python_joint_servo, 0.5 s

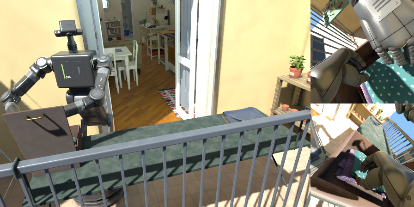R joints 43 40 -61 89 102 -69 -77, 383 -113 842, -6 17 -98, -28 94 18, 21, tips 15 29 124, 21 65 125, 4 65 125, -13 65 122, -28 67 109. L joints 63 3 -75 59 69 -62 -21, 503 -75 847, -7 19 -98, -30 93 21, 21, tips 15 -29 124, 21 -65 125, 4 -65 125, -12 -65 122, -27 -67 109. Torso joints 358. Base. Camera 1569 646 1623, -91 -4 -42, -3 100 -4
right.servo_j([0.757, 0.705, -1.059, 1.548, 1.782, -1.204, -1.343])
right.gripper.move(0.021)
right.move_thumb(0.015, 0.029, 0.124)
right.move_index(0.021, 0.065, 0.125)
right.move_middle(0.004, 0.065, 0.125)
right.move_ring(-0.013, 0.065, 0.122)
right.move_little(-0.028, 0.067, 0.109)
left.servo_j([1.092, 0.057, -1.314, 1.035, 1.203, -1.090, -0.373])
left.gripper.move(0.021)
left.move_thumb(0.015, -0.029, 0.124)
left.move_index(0.021, -0.065, 0.125)
left.move_middle(0.004, -0.065, 0.125)
left.move_ring(-0.012, -0.065, 0.122)
left.move_little(-0.027, -0.067, 0.109)
torso.move(0.358)
base.move(0.000, 0.000, 0.000)

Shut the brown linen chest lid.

right.servo_j([0.850, 0.793, -1.057, 1.749, 1.707, -1.195, -1.051])
right.move_little(-0.027, 0.067, 0.109)
left.servo_j([1.118, 0.170, -1.262, 1.269, 1.152, -1.115, -0.166])
left.move_index(0.021, -0.066, 0.125)
left.move_middle(0.004, -0.064, 0.125)
